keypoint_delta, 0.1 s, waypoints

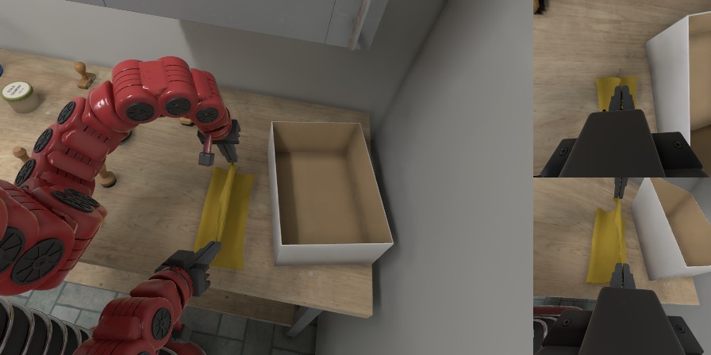R -61 620 237, 33 63 70, 94 -29 -18, 1. L -39 627 470, 19 97 18, 98 -18 -7, 2. Camera 1599, 6 83 55, 100 -7 0

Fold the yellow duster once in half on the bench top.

R444487499496498503488501506 L439493504496500499505499499
